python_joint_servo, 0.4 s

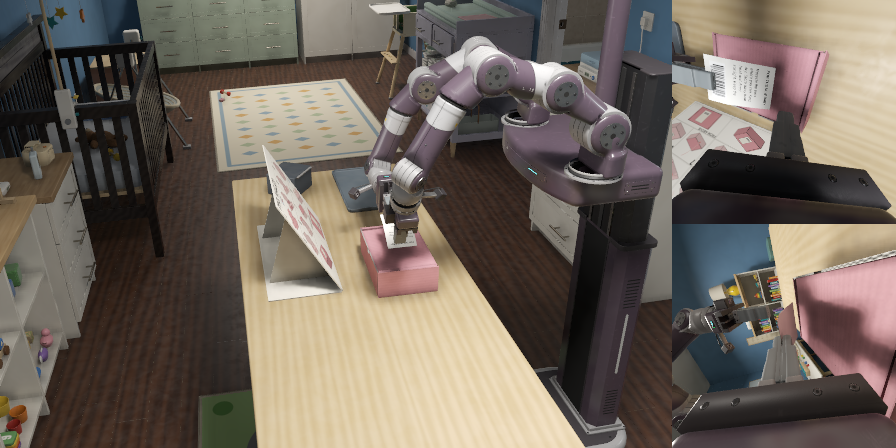R joints 10 60 44 54 -102 -82 -68, 479 -42 147, 3 98 -21, -1 -21 -98, 0. L joints 1 49 11 89 40 39 -36, 503 107 161, -1 -40 -92, 3 91 -40, 0. Torso joints 849. Base. Camera 878 1503 961, -14 -87 -47, -98 17 -4
right.servo_j([0.170, 1.053, 0.769, 0.937, -1.780, -1.430, -1.189])
right.gripper.move(0.000)
left.servo_j([0.019, 0.857, 0.186, 1.561, 0.694, 0.682, -0.628])
left.gripper.move(0.000)
torso.move(0.849)
base.move(0.000, 0.000, 0.000)

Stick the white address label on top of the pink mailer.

right.servo_j([0.171, 1.118, 0.754, 0.895, -1.778, -1.428, -1.197])
left.servo_j([0.006, 0.856, 0.188, 1.563, 0.701, 0.675, -0.622])
